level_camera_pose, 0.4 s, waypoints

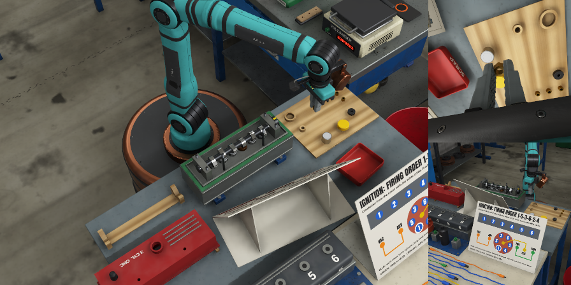R 238 1368 1112, -1 100 0, -50 0 86, 12. Camera 1553, -6 81 58, 100 7 0
R559842528499600500450500586012

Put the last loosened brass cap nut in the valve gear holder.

R579851536500600500495500600000
